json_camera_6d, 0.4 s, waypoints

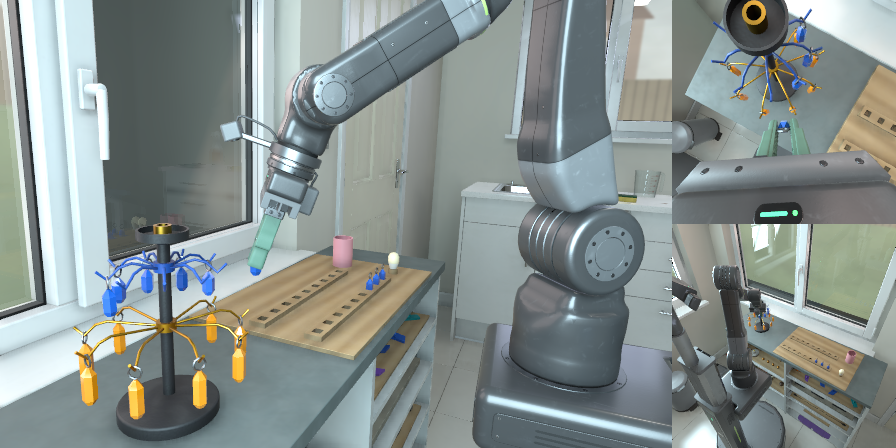R -106 43 627, -36 92 13, -16 -20 97, 16. Base. Camera 381, 3 -98 -19
{"arm": {"position": [-0.106, 0.043, 0.627], "rotation": [-0.918, -0.332, -0.217, -0.155, -0.202, 0.967], "gripper": 0.016}, "base": [0.000, 0.000, 0.000]}

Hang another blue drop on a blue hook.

{"arm": {"position": [-0.127, 0.055, 0.610], "rotation": [-0.911, -0.334, -0.241, -0.181, -0.202, 0.963], "gripper": 0.000}, "base": [0.000, 0.000, 0.000]}
